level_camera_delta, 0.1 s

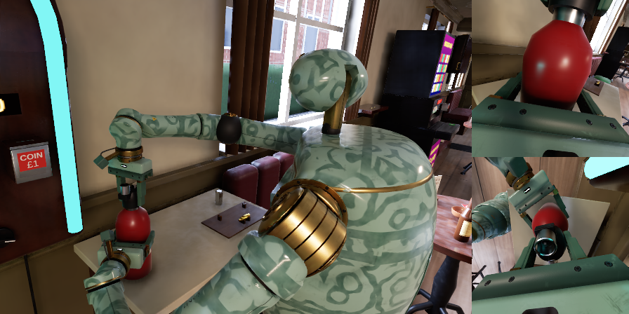R -266 404 776, 0 100 1, -94 -1 35, 52. L -266 523 782, 2 -1 100, 100 0 -2, 93. Base. Camera 647, 2 32 95, 100 -6 0

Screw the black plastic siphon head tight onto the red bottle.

R500500499500500500532 L500501501499500500490 B500500500
